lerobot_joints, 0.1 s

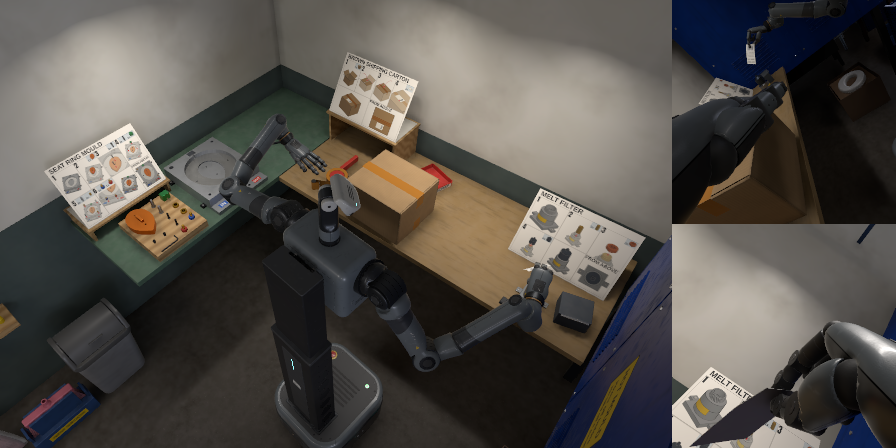R joints 1 31 38 104 94 -47 -52, 585 -496 298, 82 24 -52, 50 13 86, 0, tips 17 43 122, 24 52 124, 6 45 64, -14 43 56. L joints -22 76 40 95 131 -102 -74, 367 487 294, 3 -21 -98, -18 96 -22, 27, tips 60 -103 74, 33 -139 101, 6 -153 101, -22 -144 97. Torso joints 752. Base. Camera -606 -704 1694, 46 47 -75, 70 -71 -2
{"right_j1.pos": 0.5, "right_j2.pos": 30.6, "right_j3.pos": 37.6, "right_j4.pos": 103.8, "right_j5.pos": 94.3, "right_j6.pos": -46.9, "right_j7.pos": -51.6, "right_grip.pos": 0, "right_thumb_x.pos": 16.8, "right_thumb_y.pos": 42.8, "right_thumb_z.pos": 122.3, "right_index_x.pos": 24.0, "right_index_y.pos": 52.4, "right_index_z.pos": 123.8, "right_middle_x.pos": 5.6, "right_middle_y.pos": 45.1, "right_middle_z.pos": 63.8, "right_ring_x.pos": -13.6, "right_ring_y.pos": 43.1, "right_ring_z.pos": 56.3, "left_j1.pos": -21.6, "left_j2.pos": 76.4, "left_j3.pos": 39.9, "left_j4.pos": 95.3, "left_j5.pos": 130.5, "left_j6.pos": -102.0, "left_j7.pos": -73.8, "left_grip.pos": 28, "left_thumb_x.pos": 59.8, "left_thumb_y.pos": -102.8, "left_thumb_z.pos": 73.8, "left_index_x.pos": 32.9, "left_index_y.pos": -139.3, "left_index_z.pos": 100.8, "left_middle_x.pos": 5.6, "left_middle_y.pos": -153.0, "left_middle_z.pos": 101.4, "left_ring_x.pos": -21.9, "left_ring_y.pos": -144.0, "left_ring_z.pos": 97.0, "t1.pos": 751.7, "forward.pos": 0.0, "left.pos": 0.0, "turn_left.pos": 0.0}

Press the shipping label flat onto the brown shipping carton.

{"right_j1.pos": -1.2, "right_j2.pos": 30.0, "right_j3.pos": 33.4, "right_j4.pos": 110.6, "right_j5.pos": 90.8, "right_j6.pos": -45.9, "right_j7.pos": -44.9, "right_grip.pos": 0, "right_thumb_x.pos": 20.6, "right_thumb_y.pos": 50.2, "right_thumb_z.pos": 119.6, "right_index_x.pos": 23.0, "right_index_y.pos": 43.9, "right_index_z.pos": 120.5, "right_middle_x.pos": 5.6, "right_middle_y.pos": 45.1, "right_middle_z.pos": 63.7, "right_ring_x.pos": -13.4, "right_ring_y.pos": 43.2, "right_ring_z.pos": 56.3, "left_j1.pos": -13.9, "left_j2.pos": 79.8, "left_j3.pos": 30.9, "left_j4.pos": 92.8, "left_j5.pos": 131.3, "left_j6.pos": -99.7, "left_j7.pos": -74.2, "left_grip.pos": 28, "left_thumb_x.pos": 59.7, "left_thumb_y.pos": -102.9, "left_thumb_z.pos": 73.8, "left_index_x.pos": 32.9, "left_index_y.pos": -142.2, "left_index_z.pos": 97.0, "left_middle_x.pos": 5.6, "left_middle_y.pos": -152.5, "left_middle_z.pos": 101.3, "left_ring_x.pos": -21.4, "left_ring_y.pos": -143.7, "left_ring_z.pos": 96.6, "t1.pos": 752.3, "forward.pos": 0.0, "left.pos": 0.0, "turn_left.pos": 0.0}
